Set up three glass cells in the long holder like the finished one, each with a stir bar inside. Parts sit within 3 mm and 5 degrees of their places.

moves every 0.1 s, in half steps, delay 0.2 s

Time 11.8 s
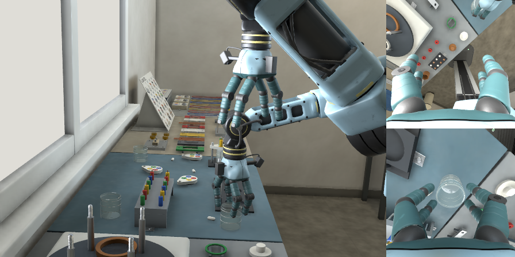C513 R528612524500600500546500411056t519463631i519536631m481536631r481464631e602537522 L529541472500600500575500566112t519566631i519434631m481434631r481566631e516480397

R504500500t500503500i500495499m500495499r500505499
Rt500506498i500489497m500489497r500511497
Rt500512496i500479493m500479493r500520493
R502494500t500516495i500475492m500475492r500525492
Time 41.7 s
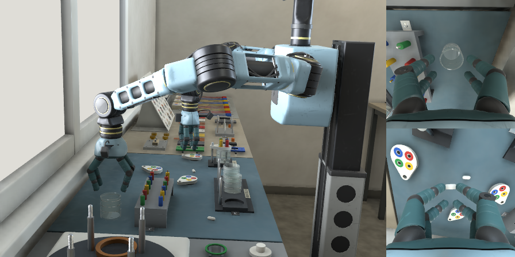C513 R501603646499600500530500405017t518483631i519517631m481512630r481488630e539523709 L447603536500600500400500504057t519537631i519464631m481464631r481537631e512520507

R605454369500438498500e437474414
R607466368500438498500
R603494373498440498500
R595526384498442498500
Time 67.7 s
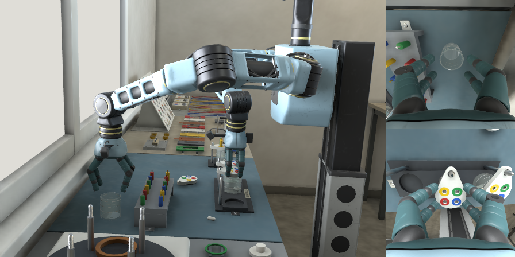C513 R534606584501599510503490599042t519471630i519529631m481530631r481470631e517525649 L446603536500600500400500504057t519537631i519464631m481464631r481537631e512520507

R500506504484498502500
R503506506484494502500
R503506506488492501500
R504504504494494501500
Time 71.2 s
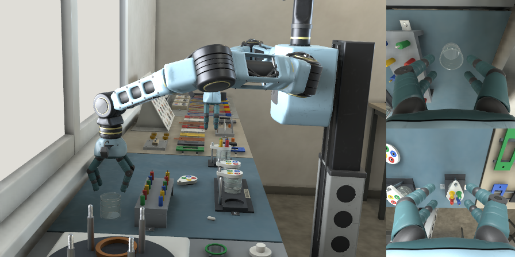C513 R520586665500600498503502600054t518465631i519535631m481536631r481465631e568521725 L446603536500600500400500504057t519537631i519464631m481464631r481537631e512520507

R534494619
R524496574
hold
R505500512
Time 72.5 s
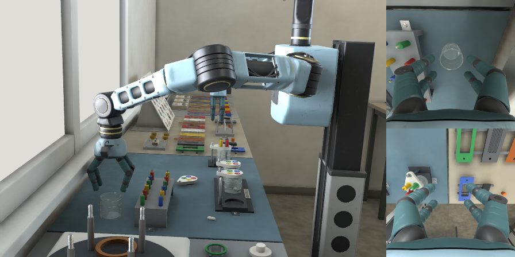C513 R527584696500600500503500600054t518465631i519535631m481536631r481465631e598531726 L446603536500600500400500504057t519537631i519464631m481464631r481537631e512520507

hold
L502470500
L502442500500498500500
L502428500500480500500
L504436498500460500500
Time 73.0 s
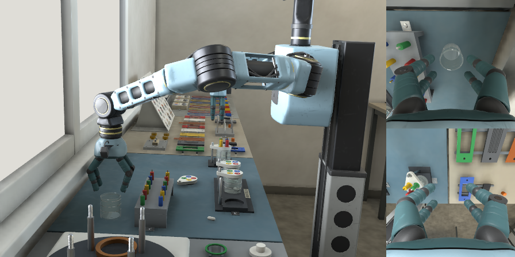C513 R527584696500600500503500600054t518465631i519535631m481536631r481465631e598531726 L446602536500600500400500504057t519537631i519464631m481464631r481537631e512520507

L502454500500434500500
L502470500500416500500
L500480500500406500500e500500500
L500490498500406500500e496504502
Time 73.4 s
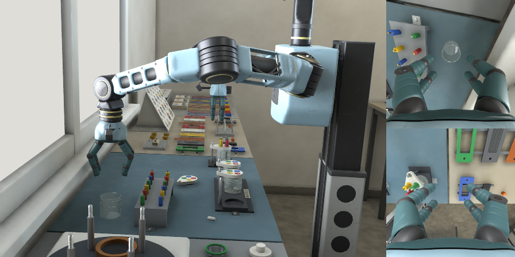C513 R527584696500600500503500600054t518465631i519535631m481536631r481465631e598531726 L447591536500600500401500484057t519537631i519464631m481464631r481537631e514515505

L500520498500418500500e493512507
L502554498500436500500
L502578500500462500500
L500582500
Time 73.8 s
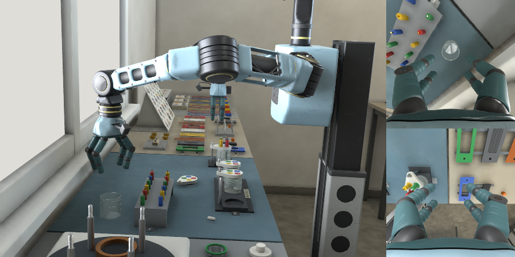C513 R527584696500600500503500600054t518465631i519535631m481536631r481465631e598530726 L446590536500600500424500435057t519537631i519464631m481464631r481537631e514515505

L502558500
hold
hold
L502500498
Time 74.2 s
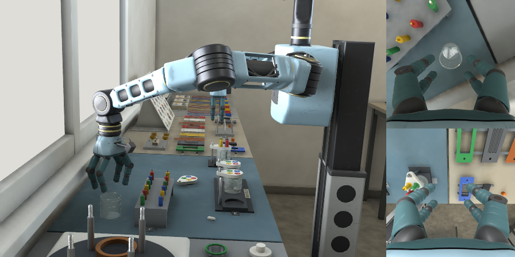C513 R527584696500600500503500600054t518465631i519535631m481536631r481465631e598530726 L446603536501600500436500423057t519537631i519464631m481464631r481537631e512521507

hold
hold
hold
hold
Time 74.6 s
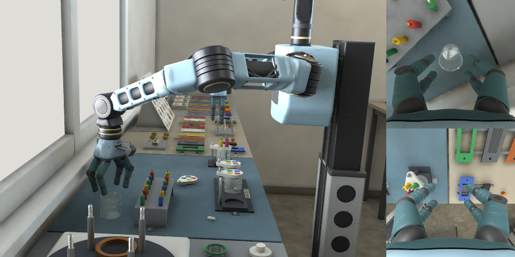C513 R527584696500600500503500600054t518465631i519535631m481536631r481465631e598530726 L446604536500600500436500423057t519537631i519464631m481464631r481537631e512521507

hold
L502514500500486500500
L502530500500474500500
L502546500500474500500
L502548500
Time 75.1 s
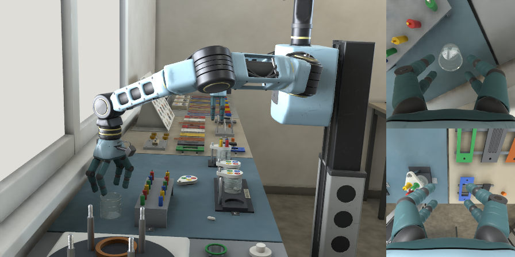C513 R527584696500600500503500600054t518465631i519535631m481536631r481465631e598530726 L446604536500600500437500422057t519537631i519464631m481464631r481537631e512521508

L502542500
L502530500t500494500i500506500m500506500r500494500
L502516498t500488500i500512500m500512500r500488500
Lt500488500i500512500m500512500r500488500
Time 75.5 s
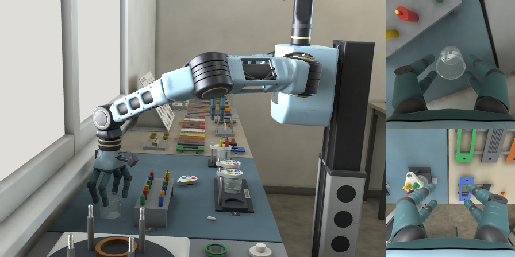C513 R527584696500600500503500600054t518465631i519535631m481536631r481465631e598530726 L446612536500600500447500416057t519537631i519464631m481464631r481537631e510525510

Lt500497499i500504499m500504499r500496499
Lt500494498i500511497m500510497r500490497
L502500500t500487496i500521493m500520493r500481494
L502494500t500484495i500526491m500524492r500476492
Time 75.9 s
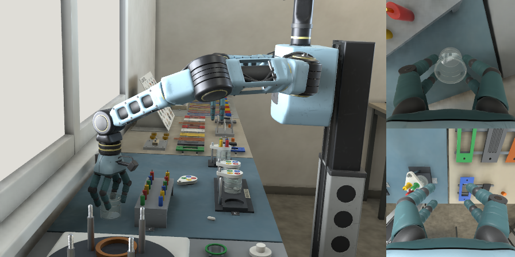C513 R527584696500600500503500600054t518465631i519535631m481536631r481465631e598530726 L446614536500600500447500416042t519528632i519470632m481471632r481529632e510526510

L502468500i500524492
L502432500
L502392500r500478493
L502366500
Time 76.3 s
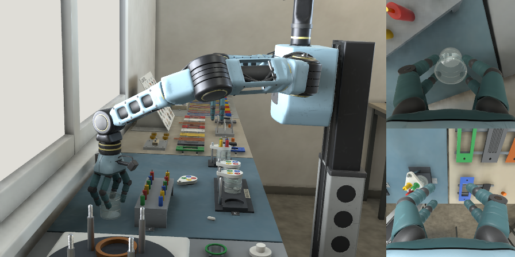C513 R527584696500600500503500600054t518465631i519535631m481536631r481465631e598530726 L446613536500600500446500416039t519527630i519472631m481473631r481527630e510526510

L504368500e517442486
L502390500e515452492
L502432500e508470499
hold
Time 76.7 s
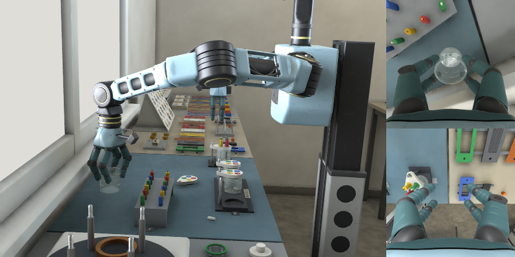C513 R527584696500600500503500600054t518465631i519535631m481536631r481465631e598530726 L446593536500600500446500416039t519527630i519472631m481473631r481527630e513517506

hold
hold
hold
B499500500
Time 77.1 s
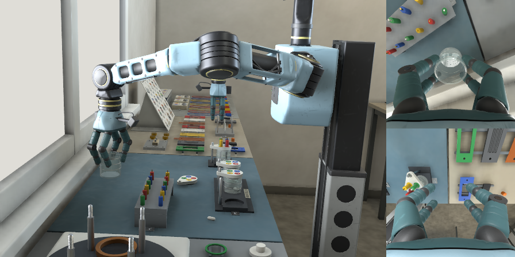C513 R527584696500600500503500600054t518465631i519535631m481536631r481465631e598530726 L446585536500600500446500416039t519527630i519472631m481473631r481527630e514513505

B492504500
B478511499
B464518499
B455521499
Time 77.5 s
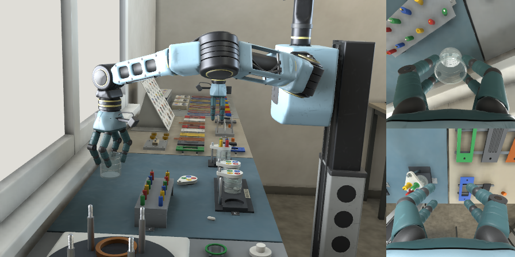C513 R527584696500600500503500600054t518465631i519535631m481536631r481465631e599530725 L446585536500600500446500416039t519527630i519472631m481473631r481527630e515513505

B453522499
B458519499
L494502505500500500500 B471514499
B487506500
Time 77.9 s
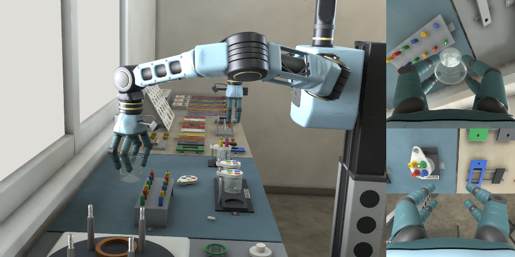C513 R545583684500600500503500600054t518465631i519535631m481536631r481465631e616531715 L464585525500600500446500416039t519527630i519472631m481473631r481527630e531513494

hold
hold
hold
hold
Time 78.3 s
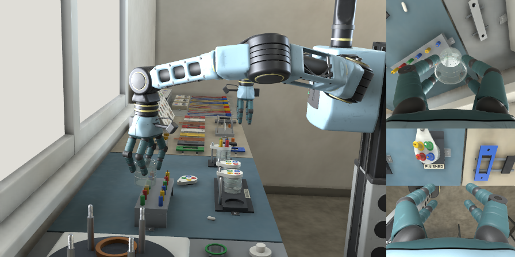C513 R552584680500600500503500600054t518465631i519535631m481536631r481465631e622530711 L470585521500600500446500416039t519527630i519472631m481473631r481527630e538513490

hold
hold
hold
hold
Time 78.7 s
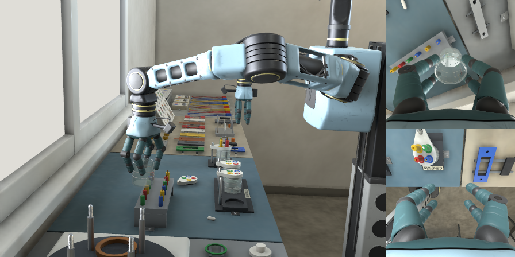C513 R552584681500600500503500600054t518465631i519535631m481536631r481465631e622530711 L470585522500600500446500416039t519527630i519472631m481473631r481527630e538513490

hold
hold
hold
L530494515
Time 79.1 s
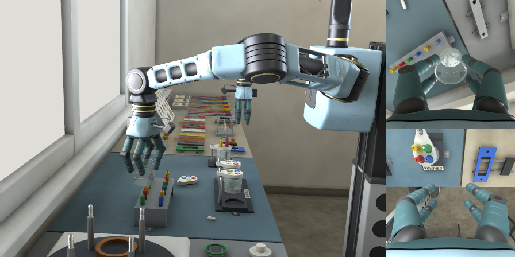C513 R551584681500600500503500600054t518465631i519535631m481536631r481465631e622530711 L470585522500600500446500416039t519527630i519472631m481473631r481527630e538513490

L560490534
L598484556
L624480570
L639478578
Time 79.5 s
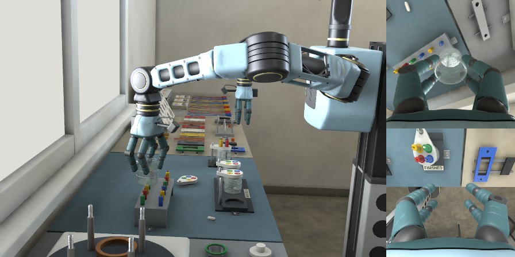C513 R551584681500600500503500600054t518465631i519535631m481536631r481465631e622530711 L473585524500600500446500416039t519527630i519472631m481473631r481527630e540512488

L643480582
L643480584e519474490
L645482584e510474501
L645486584e501472512
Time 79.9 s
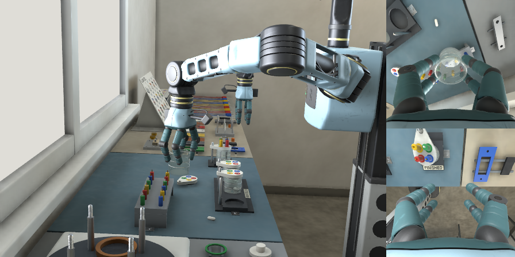C513 R552584681500600500503500600054t518465631i519535631m481536631r481465631e622530711 L492582535499600500446499416039t519527630i519472631m481473631r481527630e546508482

L643498582e491474525
L630526573
L609560561
L572602539502498498500
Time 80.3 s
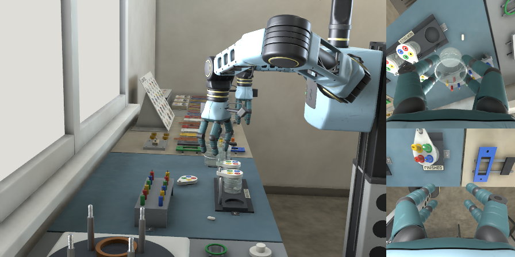C513 R552584681500600500503500600054t518465631i519535631m481536631r481465631e622530711 L519579552498600499446499416039t519527630i519472631m481473631r481527630e547503483

L536630516
L514630503e460582520
L506608497e472594505
L504568498
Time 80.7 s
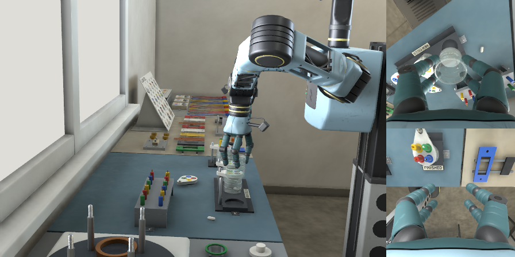C513 R552584681500600500503500600054t518465631i519535631m481536631r481465631e622531711 L533594560499600499447499415039t519527630i519472631m481473631r481527630e540505492

L504532498
hold
hold
hold
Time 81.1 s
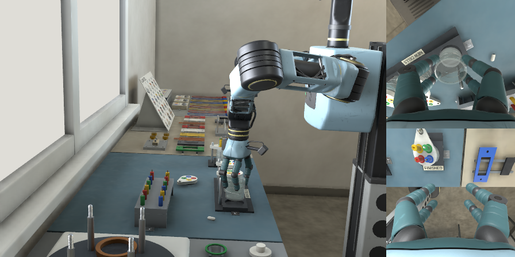C513 R551584681500600500503500600054t518465631i519535631m481536631r481465631e622530711 L534608560500600500447500415039t519527630i519472631m481473631r481527630e536517492

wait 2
L502500498
Li501524493m501522493r501478493
L500500498i501524493m501522493r501478493
L500500498i501524493m501522493r501478493
Li501524492m501522493r501478493
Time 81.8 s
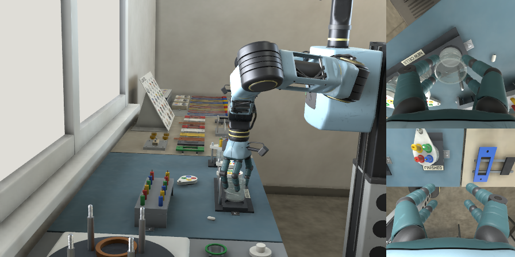C513 R552584681500600500503500600054t518465631i519535631m481536631r481465631e622530711 L534608560499600500447500415039t519527630i519472631m481473631r481527630e536518492

L502500498i501524492m501522493r501478493
Li501524492m501522493r501478493
Li501524492m501522493r501478493
L502500498i501524492m501522493r501478493
L502508498500500498500i501524492m501522493r501478493
L502518496498500496500i501524492m501522493r501478493e496522502
L502526496i501524492m502522493r502478493e496534502
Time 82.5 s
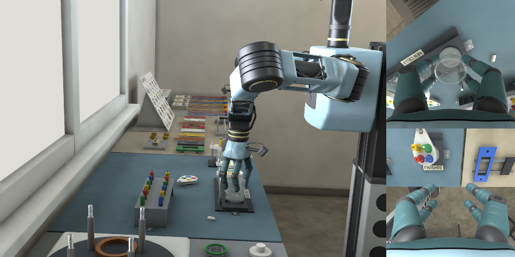C513 R552584681500600500503500600054t518465631i519535631m481536631r481465631e622530711 L534609560500600500447500415039t519527630i519472631m481473631r481527630e536518492

L502528496t499486497i502524492m502522493r502478493e498534498
L502520498i502524492m502522493r502478493
Li502524492m502523493r502478493
Li502524492m502522493r502478493
